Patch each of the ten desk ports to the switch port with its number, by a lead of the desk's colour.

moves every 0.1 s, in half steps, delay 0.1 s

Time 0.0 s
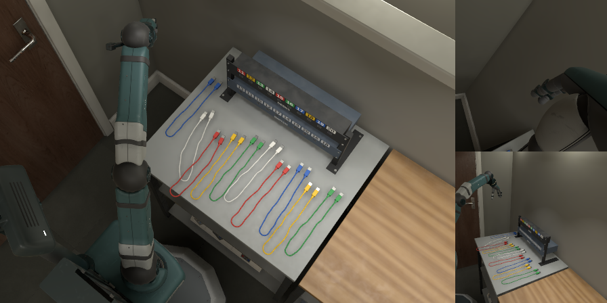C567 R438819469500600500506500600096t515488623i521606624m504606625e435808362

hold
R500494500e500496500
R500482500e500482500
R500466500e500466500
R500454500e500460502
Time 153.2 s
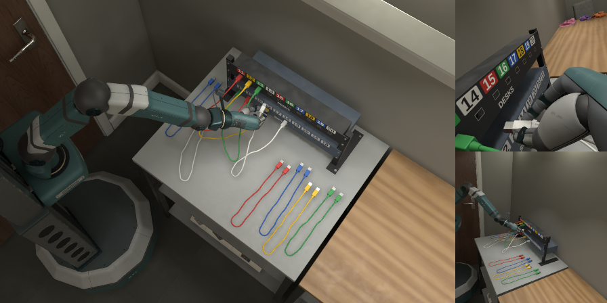C567 R526873442552555566579499439003t515533625i516557626m506545563e407795412

R513468515487492509500
R515484519
R511494515498498502500
R505500508
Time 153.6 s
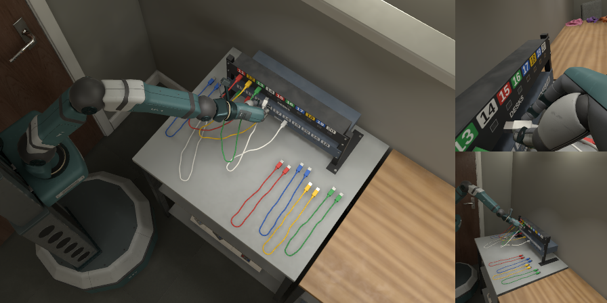C567 R528868445545562564582499442003t515533625i516557626m506545563e405793412

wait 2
R500500500
hold
R502498502498500502500
R505496508496498506500
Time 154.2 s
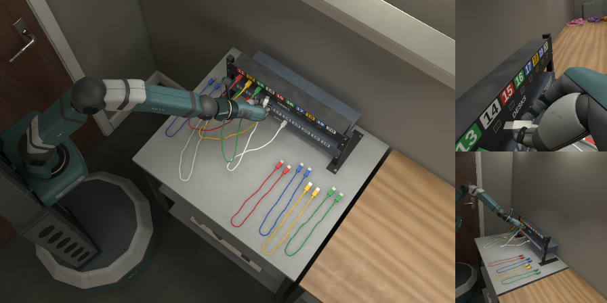C567 R529868445545563564582499443003t515533625i516557626m506545563e406794412

R507496511495496508500
R505498508
R506500506
R506500504
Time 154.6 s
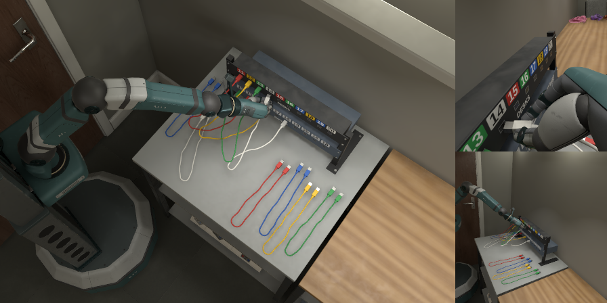C567 R530868447542566563583501444003t515533625i516557626m506545563e407795413

R506500502
R506498502
R506498504
R505500508500498500500
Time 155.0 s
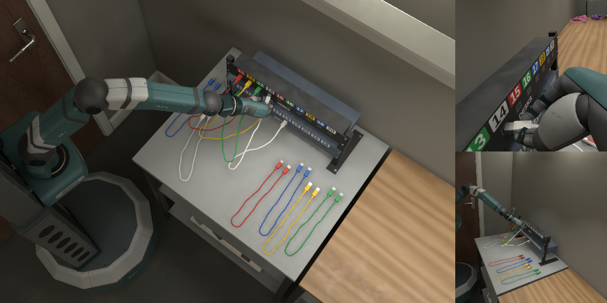C567 R531867448541566563583501444003t514533624i516557626m506545563e407795413

hold
hold
hold
hold
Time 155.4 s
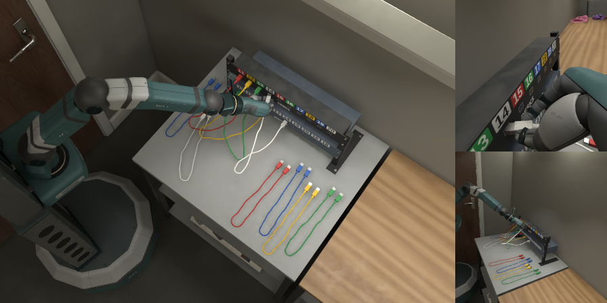C567 R531867448541566563583501445002t513534624i516557626m506545563e407795414

Rt505519493
hold
hold
hold
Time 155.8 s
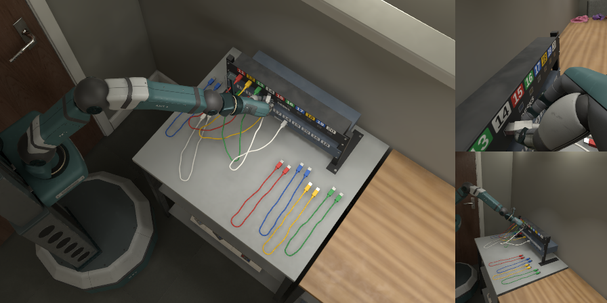C567 R531867448541566563583501445002t513534624i516557626m506545563e407795414

hold
hold
Rt506519494
hold
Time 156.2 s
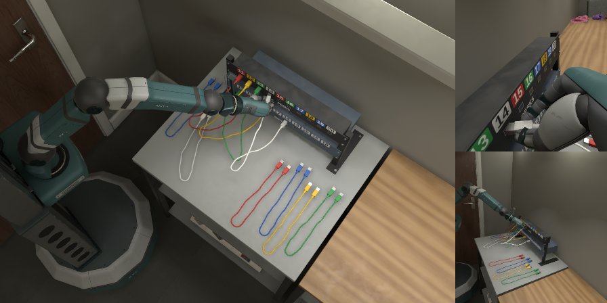C567 R531867448541566563583501445002t513534624i516557626m506545563e407795414

hold
hold
hold
hold
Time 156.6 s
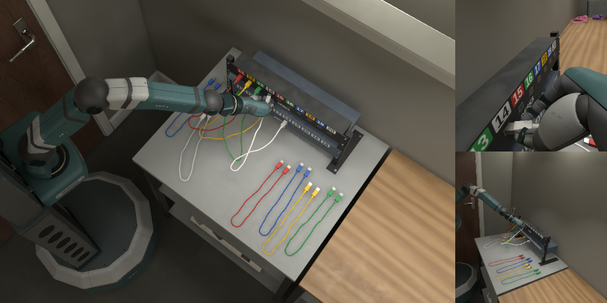C567 R531867448541566563583501445003t514533624i516557626m506545563e407795414

hold
hold
hold
hold
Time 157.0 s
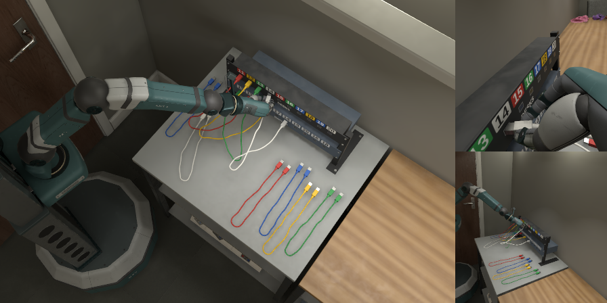C567 R531867448541566563583501445003t514533624i516557626m506545563e407795414

hold
Rt506520493
R502500504
R498500506
R495498508
R493498510500498500500
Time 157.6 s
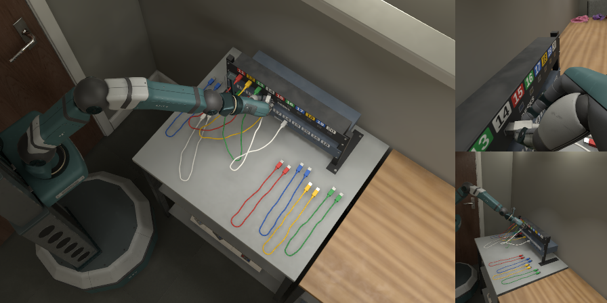C567 R531867449541566563583501445002t514534624i516557626m506545563e407795414

R493500513
R493500515
R495502516500498500500
R497502514
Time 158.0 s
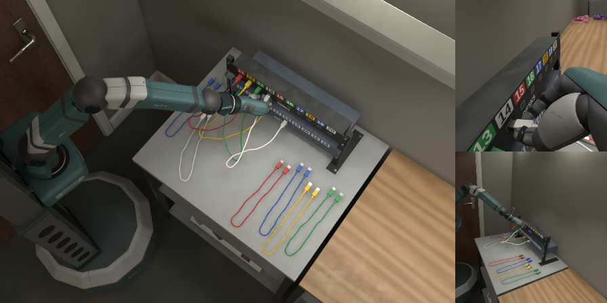C567 R529867449541566563584501445002t516535624i516558626m506545563e406794414

Rt504517494
hold
hold
hold
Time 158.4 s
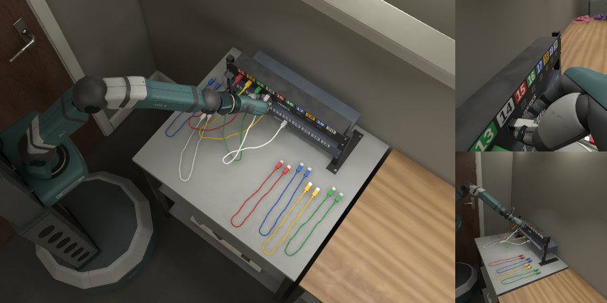C567 R529867450540566563584501446001t516535624i516558626m506545563e406794414

hold
hold
hold
hold
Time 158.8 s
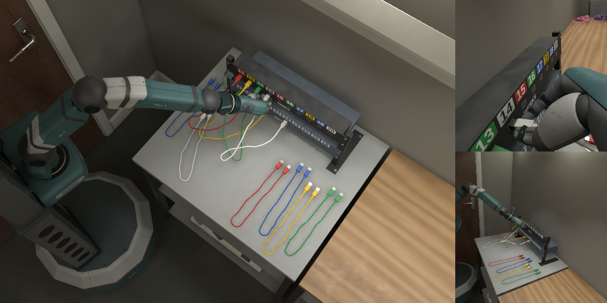C567 R529867450540566563584501446001t516535624i516558626m506545563e406794414

hold
hold
hold
hold
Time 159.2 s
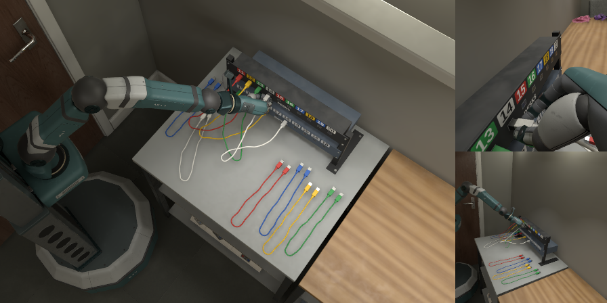C567 R529867450540566563584501446001t516535624i516558626m506545563e406794414

R501504514
R503504516500498500500
R503504518
R502504520
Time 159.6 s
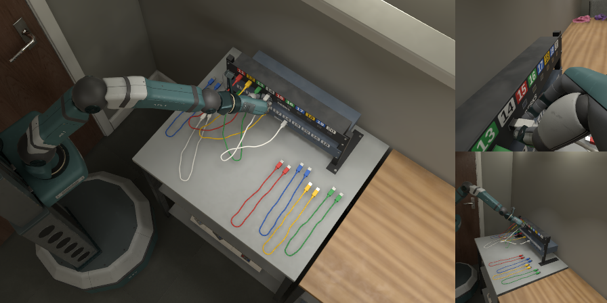C567 R530867450540566564584501446001t516535624i516558626m506545563e406795414

R503504518
hold
hold
hold
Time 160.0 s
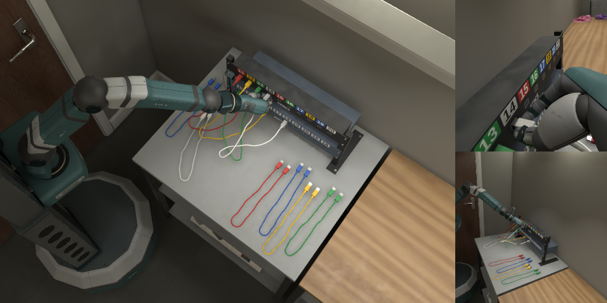C567 R530867451540566564584501446002t516535624i516558626m506545563e407795414

hold
hold
hold
hold
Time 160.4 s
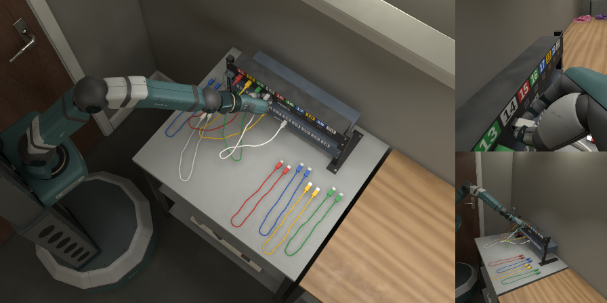C567 R530867451540566564584501446002t516535624i516558626m506545563e407795414

Rt503516495i504479492
hold
Rt504524490i504471486m500500501
R501500516t505535482i503459474
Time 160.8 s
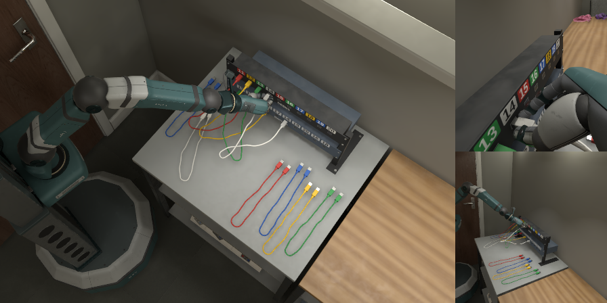C567 R530868451540566564584501446001t516535624i520558626m506545563e407795414

R501500518t506536481i505458473
R500502520500498500500i508459474
R502502524500496500500i509460475m500500499
R506504529
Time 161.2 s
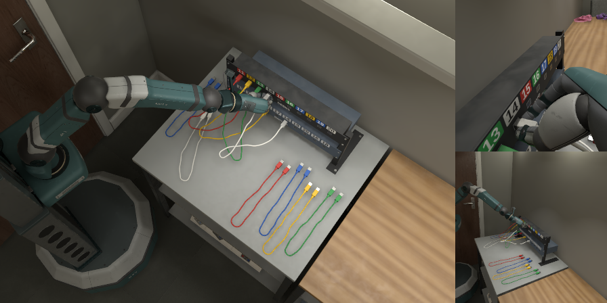C567 R530867452540566564584501446000t514537624i516559626m506545563e407795415

R508504531t507536480i509460476
hold
hold
R504504526
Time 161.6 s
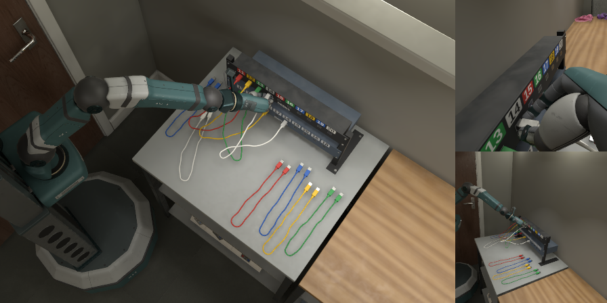C567 R530867452540566564585501447000t512538623i515560626m506545563e407796415

hold
hold
R503506514
R500506502498500498500
R500504500
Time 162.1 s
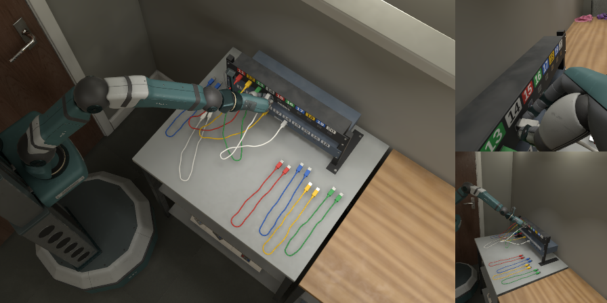C567 R530867452540566564584501446000t512538623i515560626m506545563e407796415

R500504504500500500500
R500504504
R502504504
Rt505528487i506467484
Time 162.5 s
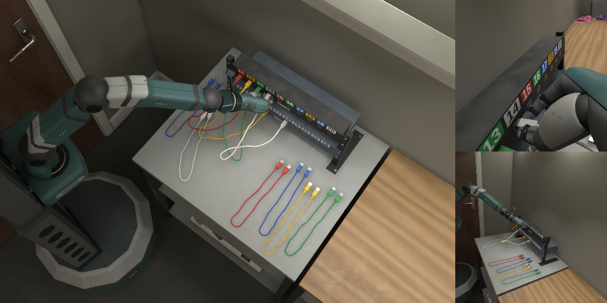C567 R530867452540566564584501446000t513538623i516559626m506545563e407795415

R501504508t502510497i502488497
R499504510t500499500i500502500
R490504493t500498500i499503500
R482506475500504500500t500496499i499505499
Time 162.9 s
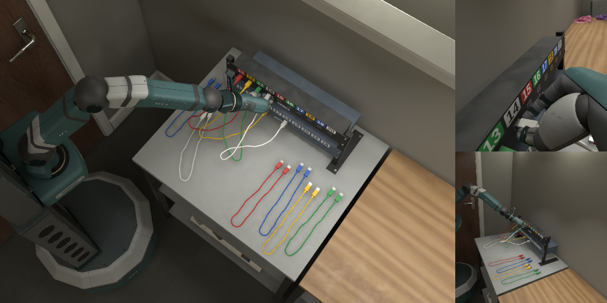C567 R530867452540566564584501446003t512536623i516562627m506545563e407795415

R480502470
R486500479t500498500m500500501
Rt501498501i500499500m500500502
R498500498500500502500t502499501m500499507
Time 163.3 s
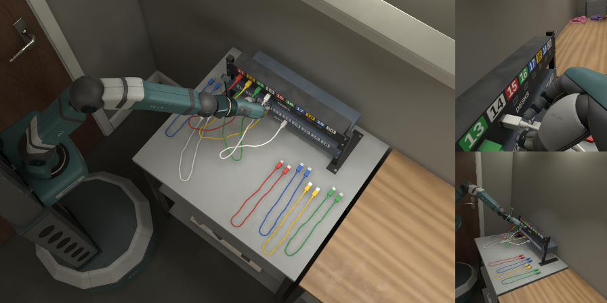C567 R527868447542566563583500444008t513532623i515565626m506545563e404793413

Rt502499501m500499504
R500500500500500500500m500499507
Rm500500505
Rm500500505
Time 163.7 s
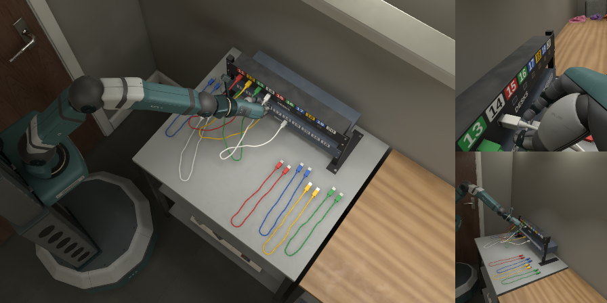C567 R527868447542566563583501444008t514531624i515564626m507543570e404793413

Rt501500500i500499499
hold
R500500498t501504500i501494500
Rt500504500i500496500
R500500496t500504500i500495500
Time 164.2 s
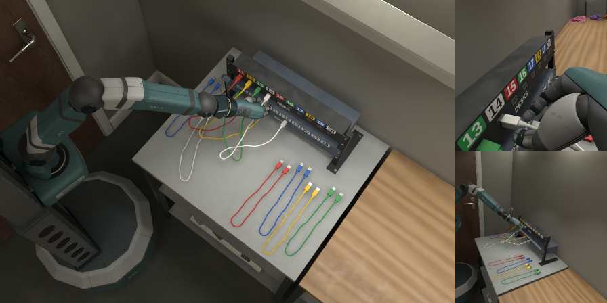C567 R527868447542566563583501444004t515533624i516560626m507544574e404793413

Rt500504500i501495500
Rt500504500
Rt500504500i501495500
Rt499500500i500498500
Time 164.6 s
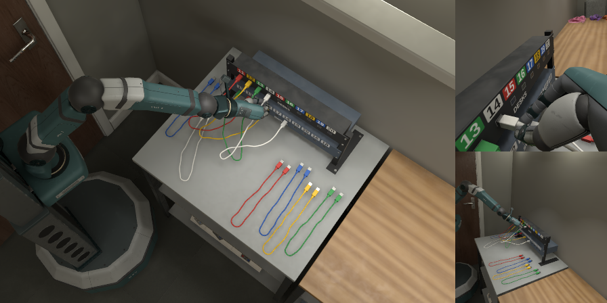C567 R527868446542566563583501444000t515537624i516556626m507544574e404793413

Rt501509497i502489496m500500499
R500500502t502519493i503480492m500500497
R499500510t502524490i504475488
R501500516500498500500t502524490m500500497
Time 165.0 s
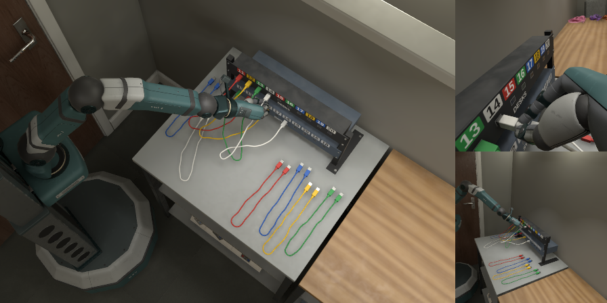C567 R527868446542566563583501444000t516538624i520553626m507544572e404793413

R500500522m500500497
R502502524500496500500m500500497
R508502527t504519493i503481492m500500497
R512502533500496500500t503514495i502486494m500500497
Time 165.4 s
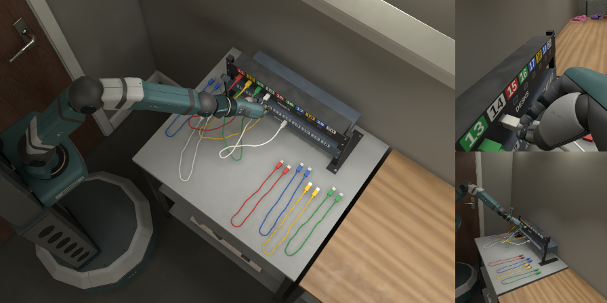C567 R527867447541566563583501445000t513538624i517553625m507544568e404793413

R512504533t503509498i502491497m500501498
Rt503506498i502492497m500500501
hold
Ri501491497m500500503
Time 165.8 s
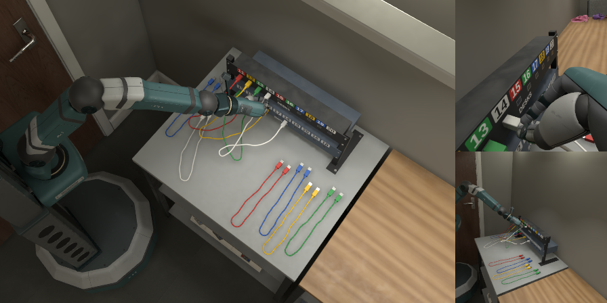C567 R527867448541566563584501445000t513539624i516555626m507544567e405793413

Rm500500502
hold
R506508525i501491498m500500501
R505508510500500500500t501502499i501496498m500500502
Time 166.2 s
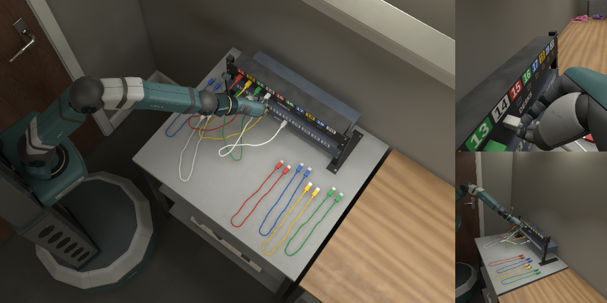C567 R527867448541566563584501445000t514539624i516555626m507544569e405793413

R502508498500502500500t501495500i500503499m500500504
R502508498t500490501i499509499m500500504
R500504500t500490501i499509500
R497494492i499508500
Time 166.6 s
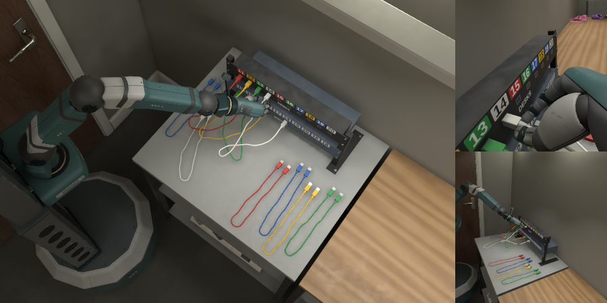C567 R527868448541566563583501445004t515533624i516560625m507544573e405793413

R491486483500502500500t500498500i500503500
R486478477500504500500
R482476471500504500500i500499500
R486472453502508500500
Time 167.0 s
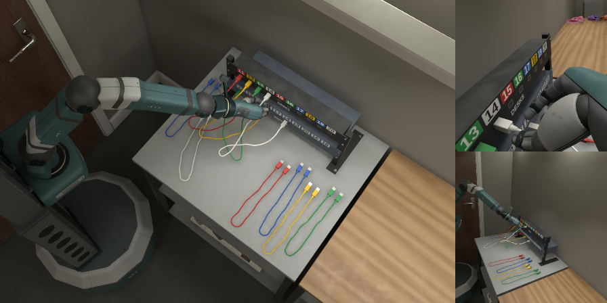C567 R525865444542566562582501443010t515529624i515565625m507544574e403791412

R491474431504514500500
R498474418506518500500
R501476414508518501500
R501478410508520501500
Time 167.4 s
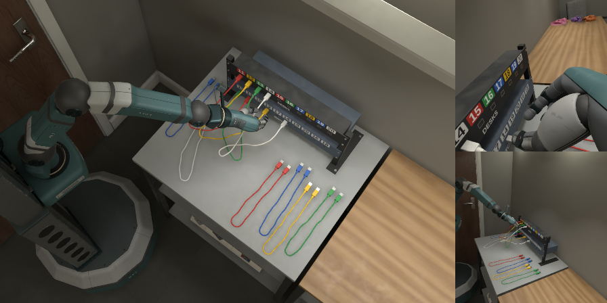C567 R524859429548564560576503435010t515529624i515564625m507544574e398787407

R503480410506518500500
R504484422506516500500
R503486438504512500500
R502488454502510500500
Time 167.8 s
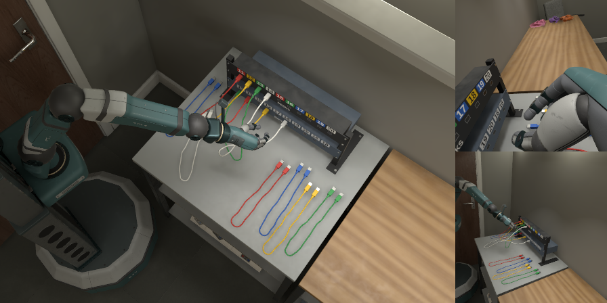C567 R525855413556561557567507426010t515529624i515564625m507544574e395785402

R500492468502506500500
R499498482502504500500
hold
R500500498
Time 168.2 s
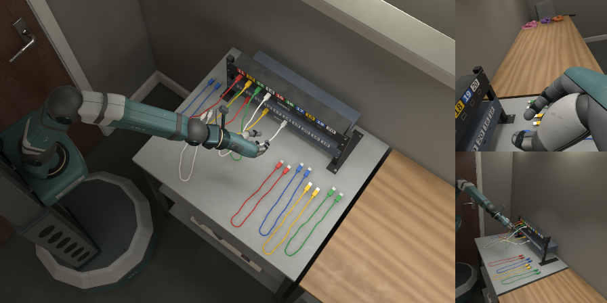C567 R525854407558560555564508424010t515529624i515564625m507544574e395784401

hold
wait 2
R504522500500500498500t500499500i500501500
R510546501
R516572499500500496500
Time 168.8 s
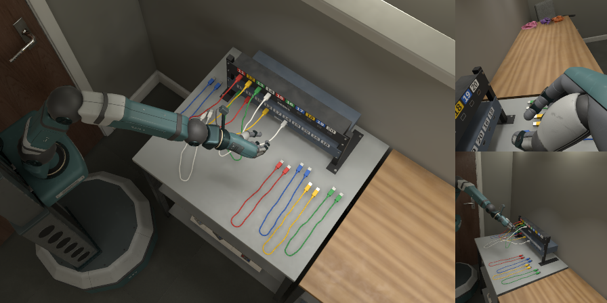C567 R525855407558560555564508424010t515529624i515564625m507544574e395785400

R520588500500500494500
R520598500500500494500
R520600500498500494500
R520600500499500492500
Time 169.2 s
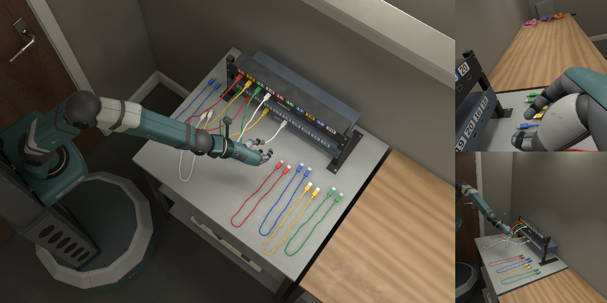C567 R529872407560558555564506424011t515528624i515565625m507544574e405792400

R520598500501500492500
R518600497500500494500
R516596497500500494500
R510582497500500494500
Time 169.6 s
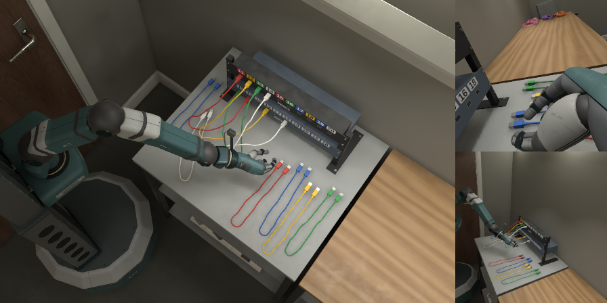C567 R534896407563555555565502424011t515528624i515565625m507544574e420809400

R504564496
R500546494500500498500
R500532496500500498500
R500518498
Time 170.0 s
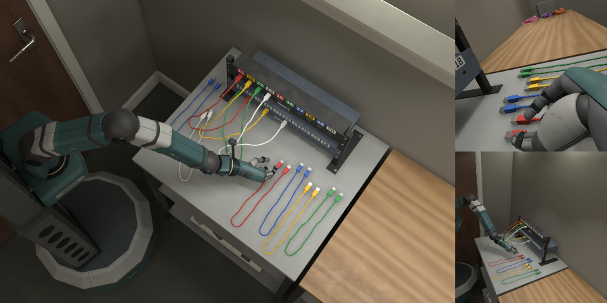C567 R535908406564553555565500424011t515528624i515565625m507544574e424816400

hold
hold
hold
R500500500500500500500
R502502500
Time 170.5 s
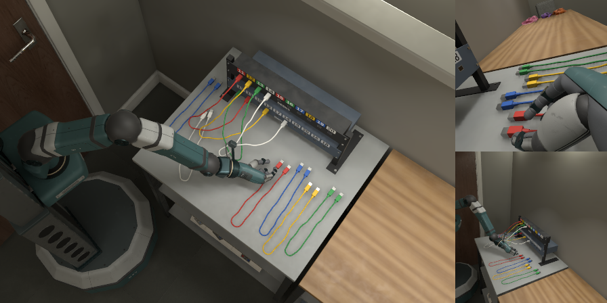C567 R535910406565553555565500424011t515528624i515565625m507544574e425817400

R510508499
R520514500
R524520500
R520524500
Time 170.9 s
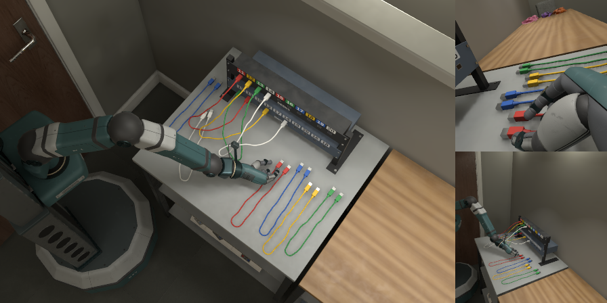C567 R538912406565553555565500424011t515528624i515565625m507544574e426820400

R510522499
R504520498
R502510500
R504504504
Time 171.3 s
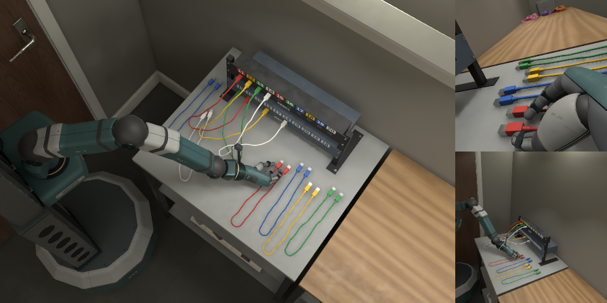C567 R540917406565553555565500424011t515528624i515565625m507544574e428825400

R506500506
R506502506500498500500
R506504506
R504506504
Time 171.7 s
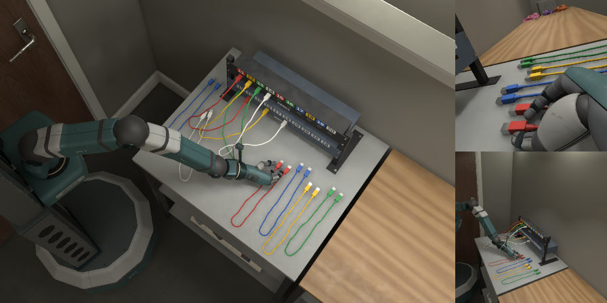C567 R541917407564553555565500424011t516528624i515565625m507544574e429826400

R500506500
hold
Rt498500500
hold
Rt498504500i500497500
hold
Rt499505500i500496500
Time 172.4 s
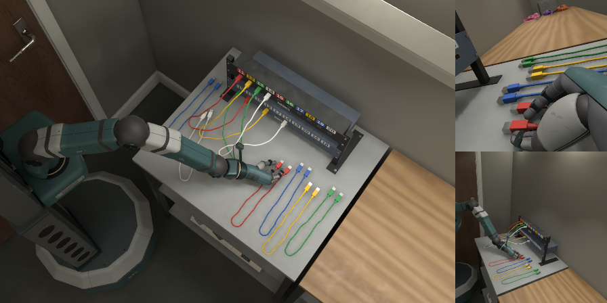C567 R541917408564553555565500424009t517530624i516564625m507544574e429827400

Rt498505500i500496500
Rt498505500i500496500
Rt498505500i500495500
Rt499502499i500498499
